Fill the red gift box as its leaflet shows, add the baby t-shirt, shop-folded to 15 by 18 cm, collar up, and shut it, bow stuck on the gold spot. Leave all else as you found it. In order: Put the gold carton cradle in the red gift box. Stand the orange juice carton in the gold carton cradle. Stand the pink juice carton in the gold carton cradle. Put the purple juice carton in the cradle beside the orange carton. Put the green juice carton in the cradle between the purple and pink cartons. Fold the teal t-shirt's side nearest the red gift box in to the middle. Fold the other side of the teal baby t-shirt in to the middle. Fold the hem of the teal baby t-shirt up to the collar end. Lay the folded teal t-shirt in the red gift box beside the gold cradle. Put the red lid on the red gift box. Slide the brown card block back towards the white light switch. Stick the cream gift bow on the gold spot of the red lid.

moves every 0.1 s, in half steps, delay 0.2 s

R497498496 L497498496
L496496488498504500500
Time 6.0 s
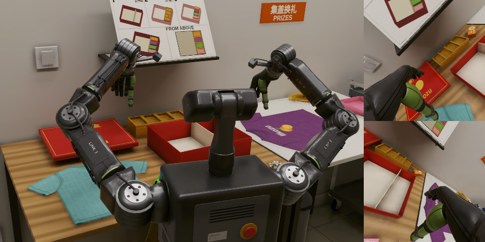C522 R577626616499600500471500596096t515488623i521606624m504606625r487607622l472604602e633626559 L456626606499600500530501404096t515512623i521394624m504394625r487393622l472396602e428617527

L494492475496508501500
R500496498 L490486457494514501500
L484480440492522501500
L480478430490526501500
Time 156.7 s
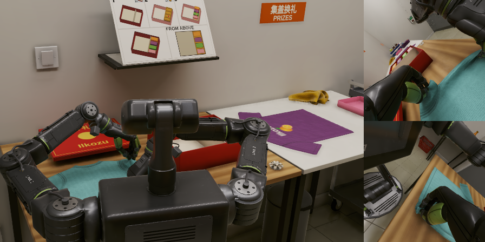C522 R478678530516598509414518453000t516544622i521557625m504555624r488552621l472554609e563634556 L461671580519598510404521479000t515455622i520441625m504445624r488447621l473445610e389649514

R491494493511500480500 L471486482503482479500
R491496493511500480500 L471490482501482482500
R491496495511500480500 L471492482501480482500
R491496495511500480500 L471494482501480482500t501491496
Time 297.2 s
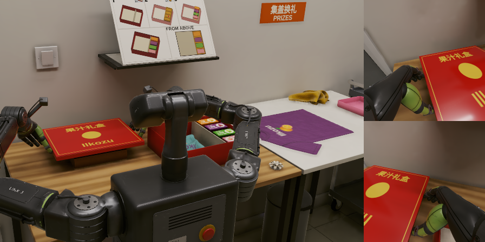C522 R462666630453585476458503591084t517497624i521596626m504596625r487597622l472598606e563634584 L386667591546585525552497414080t510499624i518404625m504405625r488403621l472403606e375644483

Rt505503501i502499500 Li503500500m500499500
hold
Lt505503500
hold
hold
Rt505503500
hold
Rt504503500
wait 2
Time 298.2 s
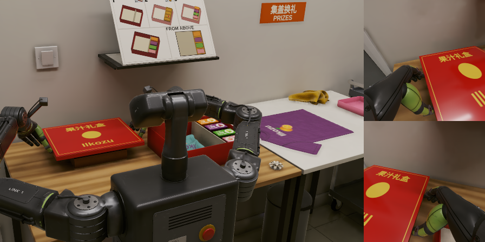C522 R462666630453585476459503591084t515498624i521597625m504596625r487597622l472598606e563634584 L386667591546585525552498414081t510500624i518404625m504404625r488403621l472403606e375644483

hold
Rt505502501
hold
hold
Rt504502501
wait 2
Ri503498501
Rt504501500
hold
Rt501502500i501498500m500499500
Rt501506501i500496500m500498500
Rt501510501i500494500m500497500
Rt502508501i501495501m500498500
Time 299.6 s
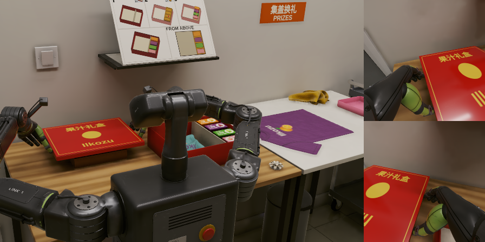C522 R462666630453585476459503591083t513498625i519596625m504596625r487597622l472598606e563634584 L386667591546585525552498414082t510500624i518404625m504404625r488403621l472403606e375644483

Rt502503500i502497500
Rt503499500i503499501m500501500
Rt503497500i503500500
Rt503497500m500502500
Rt503496500i503501500
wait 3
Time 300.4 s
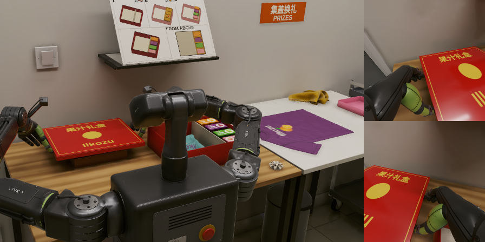C522 R462666630453585476459503591079t512501625i518595625m504596625r487597622l472598606e563634584 L386667591546585525552497414082t510501624i519404625m504404625r488403621l472403606e375644483

Rt503497499i503501500
hold
Rt503497500
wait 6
L508494501
R495486495e496486499 L508486501e503488504
R495474495e496472499 L508474501e503476504
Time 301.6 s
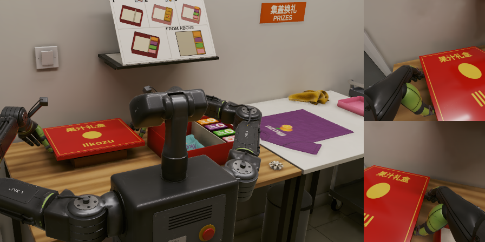C522 R462666630453585476459503591081t512499625i518596625m504596625r487597622l472598606e563634584 L386667591546585525552497414082t511501624i519404625m504404625r488403621l472403606e375644483

R495466493e496470501 L508466501e501472504
R495474493e496478503 L508474501e501478504
R495488495
hold
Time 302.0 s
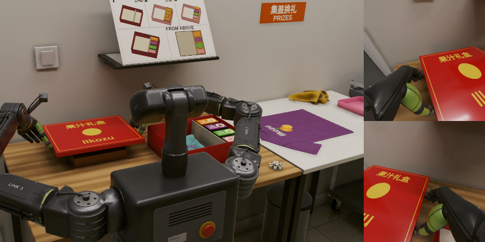C522 R462661630453585476459502591081t512499625i518596625m504596625r487597622l472598606e563628584 L386662591546585525552498414082t511501624i519404625m504404625r488403621l472403606e375639482

hold
hold
R497490492 L510490499
R499486490 L510484497
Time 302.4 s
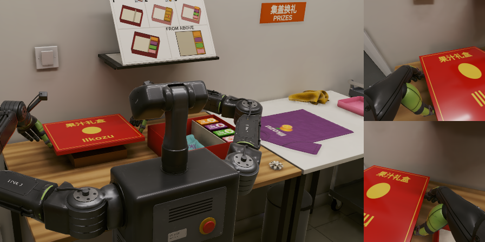C522 R462661631453585476459503591081t512499625i518596625m504596625r487597622l472598606e563628584 L386662591546585525552497414082t511501624i519404625m504404625r488403621l472403606e375639482

R498480488 L511478494
R498476488 L511474494
R500472488 L513474494
R500474486 L513474492
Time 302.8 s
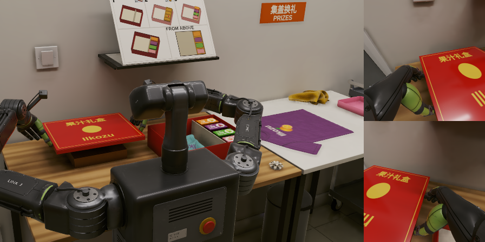C522 R462659630453585476459503591081t512499625i518596625m504596625r487597622l472598606e563628583 L386660590546585525552497414082t511501624i519404625m504404625r488403621l472403606e375638482

R502476484 L515476490
R501478482 L515478490
R503478481 L516480488
R503480479 L516480486
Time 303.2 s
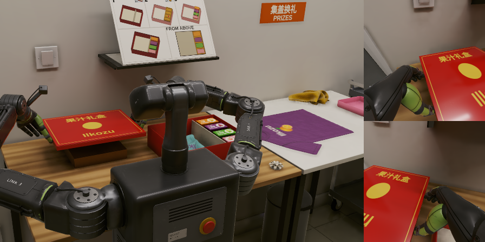C522 R463654628453585476459503591081t512499625i518596625m504596625r487597622l472598606e564626583 L387656588546585525552497414082t511501624i519404625m504404625r488403621l472403606e375637481

R505482477 L518482483
R505484477 L518484483
R503486479 L516486486
R500488484 L513488490
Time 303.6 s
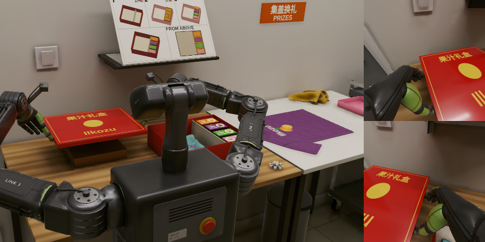C522 R465651625453585476459503591081t512499625i518596625m504596625r487597622l472598606e567625582 L389652585546585525552498414082t511501624i519404625m504404625r488403621l472403606e374635478

R498492488
L510494499
hold
hold
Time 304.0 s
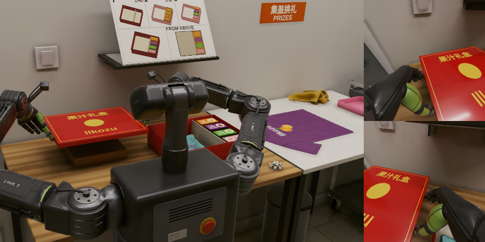C522 R466650623453585476459503591081t512499625i518596625m504596625r487597622l472598606e568624581 L390651583546585525552497414082t511501624i519404625m504404625r488403621l472403606e374635477

hold
B498495500
B495487500
B492478501
B489469501
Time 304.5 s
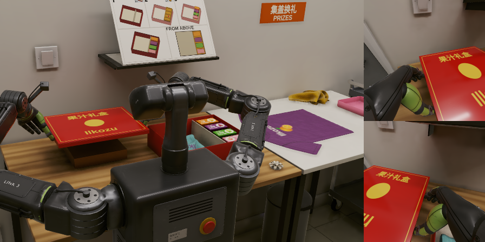C522 R467650623453585476459503591081t512499625i518596625m504596625r487597622l472598606e569624581 L391651583547585525552497414082t511501624i519404625m504404625r488403621l472403606e374635477

B486460501
B483453502
B480447502
B478442502
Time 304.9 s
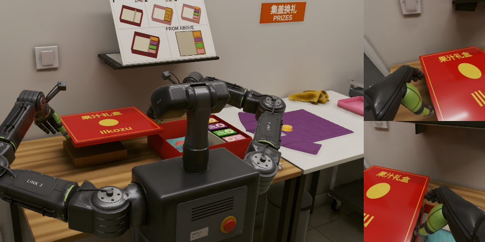C522 R485650625453585476459503591081t512499625i518596625m504596625r487597622l472598606e587624584 L409651586546585526552497415082t511501624i519404625m504404625r488403621l472403606e393635479

B477439502
B477436502
B477435502
B476435502
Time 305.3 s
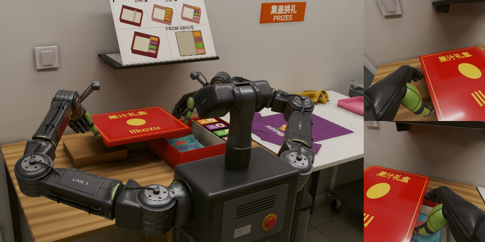C522 R511649629453585476458503591082t512499625i518596625m504596625r487597622l472598606e614624589 L436651589546585526553497415082t511501624i519404625m504404625r488403621l472403606e420635483

B477437502
B478440502
B479444502
B481449502
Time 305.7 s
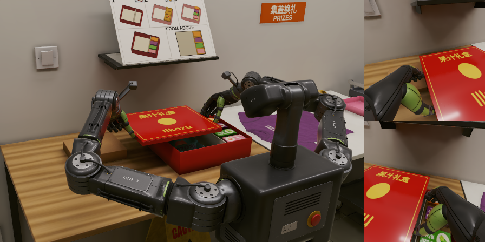C522 R536650633453585476457503590082t512499625i518596625m504596625r487597622l472598606e635624593 L461651592546585526553497415082t511501624i519404625m504404625r488403621l472403606e442635486

B484456502
B487463501
B490472501
B493480501
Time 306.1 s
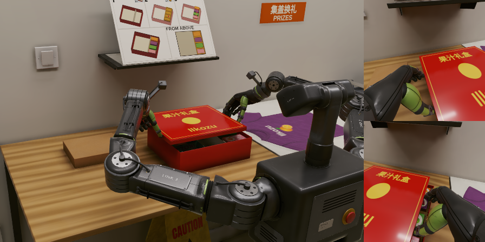C522 R558650637453585475457503590082t512499625i518596625m504596625r487597622l472598606e658624597 L483651595546585526554498416082t511501624i519404625m504404625r488403621l472403606e466635489

B496490500
hold
hold
hold
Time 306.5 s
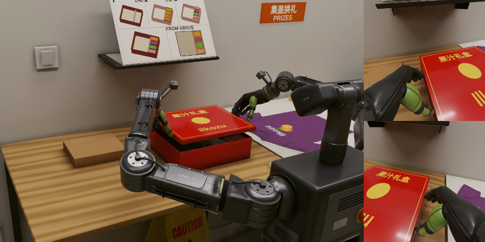C522 R565650638453585475457503590082t512499625i518596625m504596625r487597622l472598606e667624599 L490651597546585526554497416082t511501624i519404625m504404625r488403621l472403606e476635490

hold
hold
hold
hold
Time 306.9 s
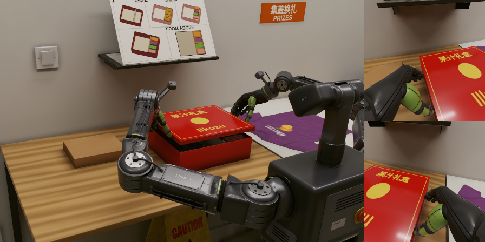C522 R564650638453585475457503590082t512499625i518596625m504596625r487597622l472598606e667624598 L490651596546585526554497416082t511501624i519404625m504404625r488403621l472403606e475635490

hold
R495500495 L506500501
R495504495 L506504501
R493510495 L506510501
R493512495 L506512501502502502500
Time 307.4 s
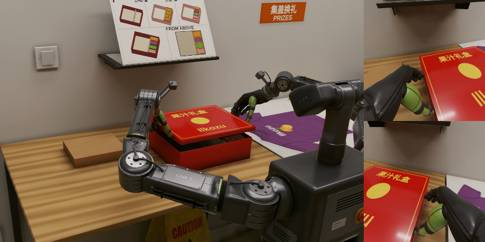C522 R564650638453585475457503590082t512499625i518596625m504596625r487597622l472598606e668625599 L490652597546585526554497416082t511501624i519404625m504404625r488403621l472403606e475636490

R493514495502498502500 L506514503
R493514495 L506514503
R493512495 L506512501
R493508495 L506506501502500500500
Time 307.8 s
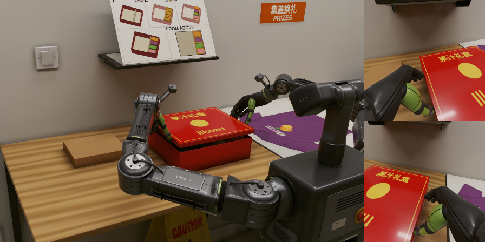C522 R564653638453585476457502590082t512499625i518596625m504596625r487597622l472598606e668626599 L489655597545585527554498416082t511501624i519404625m504404625r488403621l472403606e475637489

L506502501
hold
hold
hold
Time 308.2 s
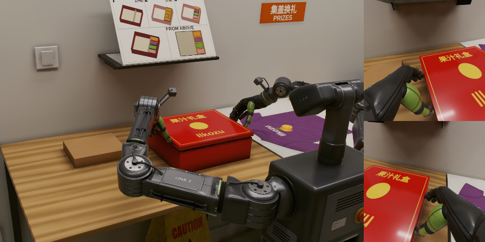C522 R564655638453585476457502590082t512499625i518596625m504596625r487597622l472598606e667627599 L489657597545585527554499416083t511501624i519404625m504404625r488403621l472403606e475638489

R497498492 L508498501
R497500492 L508500501
R497502494 L508502501
R495504495 L508504501502502498500
R495504495 L508506501
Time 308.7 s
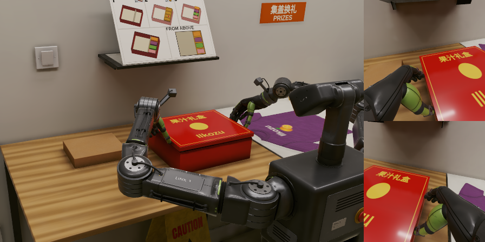C522 R564656638453585476457502590082t512499625i518596625m504596625r487597622l472598606e668627599 L489658597545585527554499416083t511501624i519404625m504404625r488403621l472403606e475638489

R495504495 L508506501
R497502494 L508504501
R497502492500498500500 L508502501
hold
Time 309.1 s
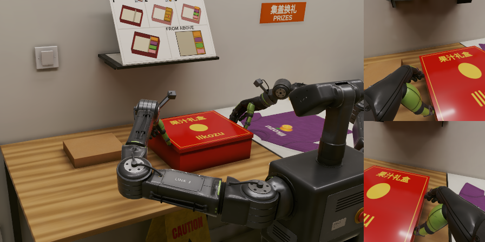C522 R564657638453585476457501590082t512499625i519596625m504596625r487597622l472598606e668628599 L489659597545585528554499416083t511501624i519404625m504404625r488403621l472403606e475639488

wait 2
R497500494 L510498503
R497500496502498498500 L510500503502502498500
R499498496 L512502502501502496500
hold
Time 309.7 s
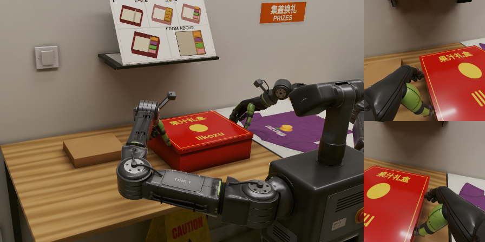C522 R564657638453585477457501590082t512499625i519597625m504596625r487597622l472598606e668627599 L489660597545585528554499416083t511501624i519404625m504404625r488403621l472403606e475640488

R497498494500498500500t503500500 L510500501502502498500
hold
hold
hold
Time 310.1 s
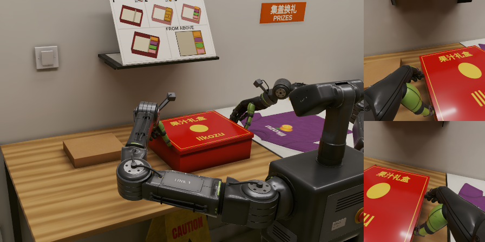C522 R564657639455586477457501590082t512499625i519597625m504596625r487597622l472598606e668627599 L489661597547584528554498416083t511501624i519404625m504404625r488403621l472403606e474640488

Rt503499500
R497498492
R497500492 L508496501
R497502494498498502500 L508498501
R495504495 L508498501500502500500
R495504495 L508498501500500502500
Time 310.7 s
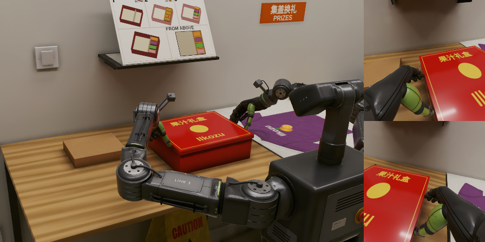C522 R564658638455586477457501590082t512499624i519597625m504596625r487597622l472598606e668628599 L489661597547584528554498416083t511501624i519404625m504404625r488403621l472403606e474640488

hold
R497500492 L508498501
hold
hold
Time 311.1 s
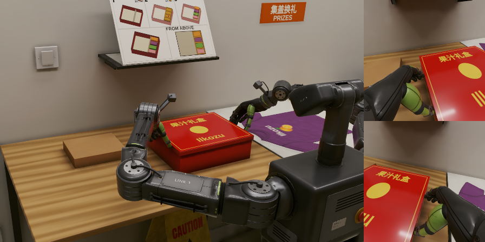C522 R564659639454586477457501590082t512499624i519597625m504596625r487597622l472598606e668628599 L489662597546584528554498416083t511502624i519404625m504404625r488403621l472403606e474640488

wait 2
R497498494 L508498501
R497500494 L508500501500502500500
R495502495498498502500 L508500501
R495502495 L508500501
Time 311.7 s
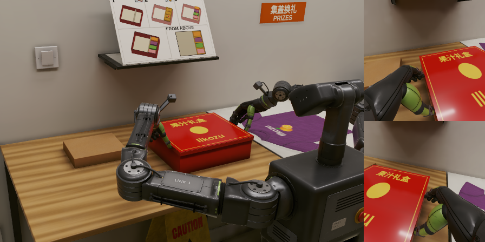C522 R564660638454586477457502590083t512499624i519597625m504596625r487597622l472598606e668628599 L489662597546584528554498416083t511502624i519404625m504404625r488403621l472403606e474640488

R497500494 L508502501
R497500492 L508504501500502498500
R495500493
hold
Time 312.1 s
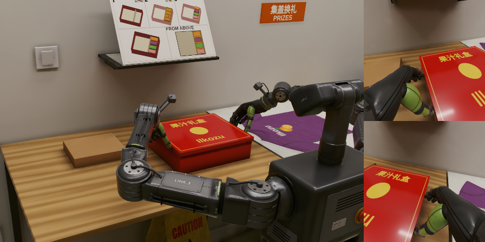C522 R564660638454585476457502590083t512499624i519597625m504596625r487597622l472598606e668629599 L489662597546584528554498416083t511502624i519403625m504404625r488403621l472403606e474641488

hold
R504498497 L502500498
R514496502 L491498491
R527494506500498498500 L476496485500500502500
R535490507502498498500 L465492481503500506500t501495500i500506500m500505500r500506500l500504502
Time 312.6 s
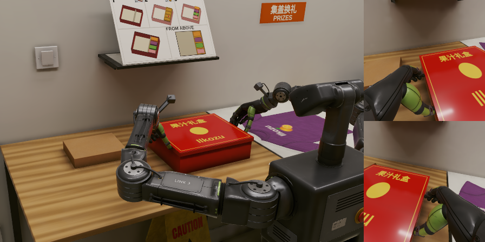C522 R565660639454585476456502590083t514498625i521596625m504596625r487597622l472598606e669629599 L488663596547584527553498415084t514502624i521403625m504404625r488403621l472403606e474641488

R538486501503498495500m500501500 L461490479503500510500
R537486489505498493500t500498500i500501500m500502500r500501500e525488488 L459490481504498514500t501494500i500505500m500505500r500506500
R536484483505498491500i500502500m500502500r500502500l500501500 L459490481506498517500t500494500i500505500m500505500r500506500l501504501
R533484479507496489500t500497500i500502500m500502500l500502499 L461492483507498519500t500494500i500511500m500511500r500506500l501509501e497492478
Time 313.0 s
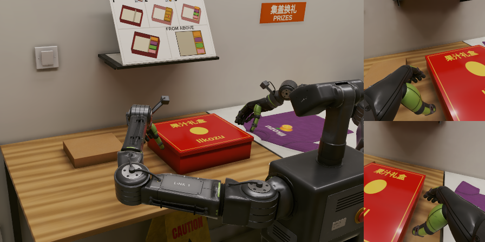C522 R573659639457587477455501589084t515498625i521596625m504596625r487597622l472598606e674629597 L480662593541587529554503416073t515497624i521409625m504409625r488409621l472407608e473641483

R533484477507496489500r500502500 L461492483507496519500t500494500i500505500m500506500r500506500l500507501
R533484477507496489500t501498500i500502500m500502500r500502500 L462490485507498519500t500490500i500509500m500509500r500510500l500506500
R531484475507496491500i500501500 L462492485507498521500t500495500i500505500m500505500r500505500l500505500
R528488470507496489500t500499500i500502500m500502500r500502500l500502499 L464496487507498521500t500491500i500510500m500510500r500505500l500505500
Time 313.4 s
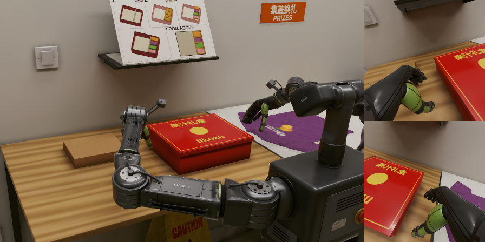C522 R580656635464591480453501588089t515495625i521599625m504598625r487599622l472598606e679627595 L471660589528590534554515417057t515489624i521418625m504417625r488417621l472416609e473640478

R523492462507496489500t500499500 L468502486507496519500t500497500i500505500m500505500r500505500l500506500
R520494457506496487500t500498500m500502500l500503499 L470506486506496517500t500491500i500505500m500505500r500510500l500505500
R518496455508496487500t500499500 L472506488507498519500t500497500i500505500m500505500r500504500l500505500
R518498455508496487500t500499500i500501500m500502500r500501500e511486490 L472506488507498519500t500491500i500505500r500504500l500505500
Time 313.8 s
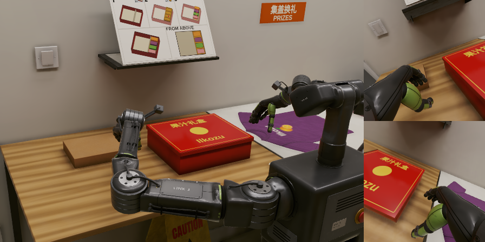C522 R586654627473595484451500587093t515493624i521601625m504600625r487601622l472600605e683626592 L463661587514591539553527419041t515482624i521426625m504426625r488425621l473423609e472642474

R518498455509496489500m500501500e511488490 L474508487507498519500t500497500i500505500m500505500r500504500l500505500
R518498455507496489500t500499500i500502500m500501500r500502500l500501499e509488491 L472508488507498519500t500491500i500505500m500505500l500505500
R516498455506496487500m500501500 L472508488507498519500t500496500i500505500m500505500r500504500l500505500
R516498455506496487500t500498500m500502500r500502500l500502499 L472508488507496519500t500496500i500505500m500505500r500504500l500505500
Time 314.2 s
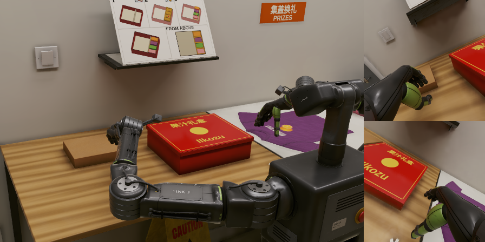C522 R589654618482598490448499586095t515492624i521602625m504602625r487602622l472601604e686623590 L456663585500590543549538421028t515475624i521432625m504432625r488431621l472429609e472643469

R516500453508496487500l500499501 L472512490506496517500t500496500i500505500m500505500r500504500l500505500
R514502454507496489500t500498499i500501499m500502500r500502500l500499501 L473514492504498518500t500496500m500504500r500504500l500505500
R512508454505496491500t500499500l500501500 L475516493504498518500t500499500i500501500m500501500r500504500
R510512456505496491500t500499500i500502499m500502500r500502500l500503498 L475518495506498515500t500494498i500504499m500502499
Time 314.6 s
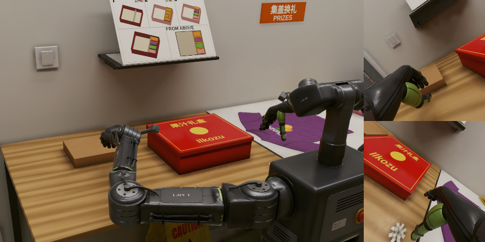C522 R593655610490599494446499584096t515490623i521603625m504604625r487604622l472602604e687622589 L450665583489588547545547424018t515470624i521438625m504437625r488435621l472434609e472645466

R508512456507496491500t500499500 L477520497506498515500t500500499i500501500m499500500
R506512457505498491500t500498499i500505498 L477518497506498513500t500495499i500503499m500502500
R507512463503498494500m500501500 L481514497504498512500t501491497i500505498m500503499
R506508473503498494500t500499500 L485510496503498510500t502485495i500508497m501504498
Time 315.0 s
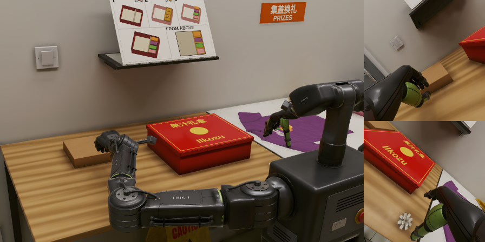C522 R594658601497600499444499583096t515489623i521601626m504606625r487606622l473602604e686620589 L445670582478584550540554426012t515467623i521440625m504439625r488438621l472437609e472647464

R504502485 Lt501489496i500506498
L500500498t499509503i500494502m500498501
hold
hold
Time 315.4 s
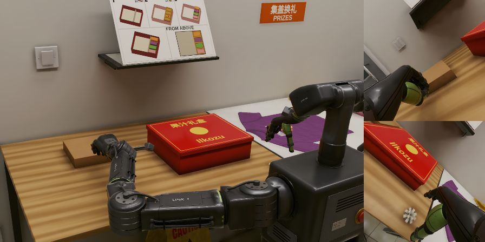C522 R595659596500600500443500582096t515488623i521601626m504606625r487606622l473602604e685619589 L442672582473582551538558428000t516457621i521445624m505442623r488438621l472437609e473649464

hold
L500502502
L499508506
L499516508
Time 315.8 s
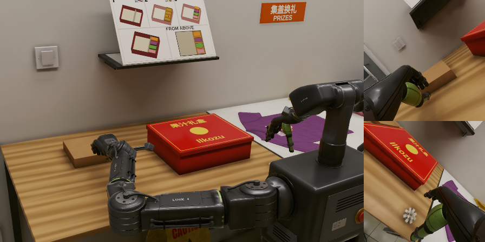C522 R595659596500600500443500582096t515488623i521601626m504606625r487606622l473602604e685619589 L441672582473582551538558428013t515467624i521439625m504440625r488438621l472437609e473649464

L499518508498500500500
L497518510
L496516515
L495510519
